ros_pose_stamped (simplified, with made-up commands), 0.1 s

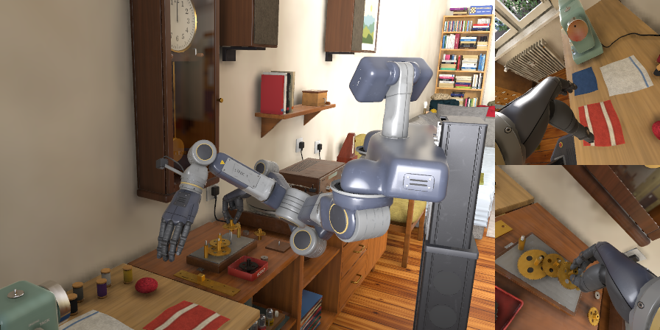R 577 -290 129, 5 1 -100, 99 -9 5, 3, tips 15 35 124, 24 57 126, 6 50 125, -10 43 56, -22 42 51. L 533 210 248, 12 -11 -99, 3 -99 11, 96, tips 15 12 123, 21 -106 124, 4 -106 125, -13 -107 122, -28 -104 102. Base. Camera -1 1128 709, 34 -91 -24, -94 -35 2
right_pose: {position: {x: 0.5775, y: -0.2899, z: 0.1294}, orientation: {x: 0.737, y: 0.676, z: 0.021, w: 0.015}}
right_gripper: {position: 0.0034}
right_thumb: {thumb_x: 0.0149, thumb_y: 0.0354, thumb_z: 0.1240}
right_index: {index_x: 0.0239, index_y: 0.0572, index_z: 0.1260}
right_middle: {middle_x: 0.0060, middle_y: 0.0504, middle_z: 0.1248}
right_ring: {ring_x: -0.0102, ring_y: 0.0430, ring_z: 0.0560}
right_little: {little_x: -0.0221, little_y: 0.0416, little_z: 0.0507}
left_pose: {position: {x: 0.5329, y: 0.2101, z: 0.2483}, orientation: {x: 0.997, y: 0.016, z: 0.058, w: 0.054}}
left_gripper: {position: 0.0960}
left_thumb: {thumb_x: 0.0150, thumb_y: 0.0120, thumb_z: 0.1231}
left_index: {index_x: 0.0211, index_y: -0.1057, index_z: 0.1242}
left_middle: {middle_x: 0.0040, middle_y: -0.1062, middle_z: 0.1253}
left_ring: {ring_x: -0.0126, ring_y: -0.1069, ring_z: 0.1215}
left_little: {little_x: -0.0282, little_y: -0.1044, little_z: 0.1022}
base: {forward: 0.0000, left: 0.0000, turn_left: 0.000}

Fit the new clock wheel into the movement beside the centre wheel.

right_pose: {position: {x: 0.5775, y: -0.2902, z: 0.1266}, orientation: {x: 0.737, y: 0.676, z: 0.022, w: 0.014}}
right_gripper: {position: 0.0000}
right_thumb: {thumb_x: 0.0160, thumb_y: 0.0437, thumb_z: 0.1214}
right_index: {index_x: 0.0228, index_y: 0.0509, index_z: 0.1236}
right_middle: {middle_x: 0.0059, middle_y: 0.0483, middle_z: 0.1238}
right_ring: {ring_x: -0.0106, ring_y: 0.0424, ring_z: 0.0567}
right_little: {little_x: -0.0213, little_y: 0.0416, little_z: 0.0515}
left_pose: {position: {x: 0.5330, y: 0.2102, z: 0.2482}, orientation: {x: 0.997, y: 0.016, z: 0.058, w: 0.054}}
base: {forward: 0.0002, left: 0.0000, turn_left: 0.000}
